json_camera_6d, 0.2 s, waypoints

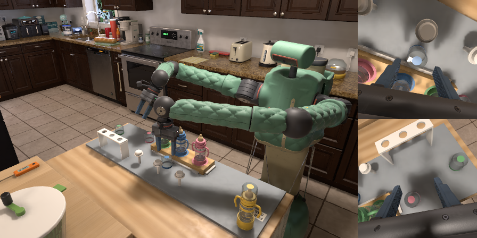R -193 -25 1305, -47 88 5, -59 -35 73, 64. L -55 137 1120, 1 89 46, -87 -22 45, 64. Base. Camera 721, -1 -89 -45
{"right": {"position": [-0.193, -0.025, 1.305], "rotation": [-0.661, -0.316, -0.681, -0.586, -0.350, 0.731], "gripper": 0.064}, "left": {"position": [-0.055, 0.137, 1.120], "rotation": [-0.498, 0.401, -0.769, -0.867, -0.216, 0.449], "gripper": 0.064}, "base": [0.000, 0.000, 0.000]}

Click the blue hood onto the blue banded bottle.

{"right": {"position": [-0.227, -0.021, 1.324], "rotation": [-0.756, -0.203, -0.622, -0.528, -0.374, 0.763], "gripper": 0.064}, "left": {"position": [-0.056, 0.139, 1.121], "rotation": [-0.500, 0.400, -0.768, -0.866, -0.216, 0.451], "gripper": 0.064}, "base": [0.000, 0.000, 0.000]}
